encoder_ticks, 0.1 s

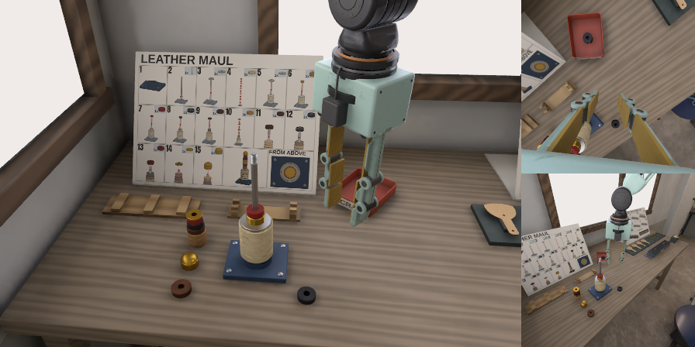R joints -39 53 92 0 35 -92, 698 540 116, 1 0 -100, -74 -67 -1, 50. Torso joints 228. Camera 113 623 562, 83 9 -56, 10 -100 -2
1603,2650,3091,2043,2443,996,50,228

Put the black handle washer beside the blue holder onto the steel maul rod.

1571,2641,3120,2048,2429,854,50,228
